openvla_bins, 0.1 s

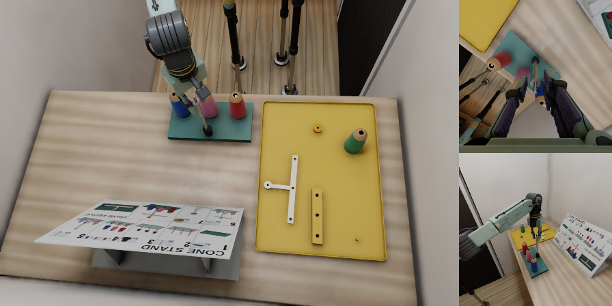R -86 -133 832, 10 35 93, -79 60 -14, 28. Base. Camera 938, -11 -36 -93

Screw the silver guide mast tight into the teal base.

128 128 128 125 117 98 59 128 128 128
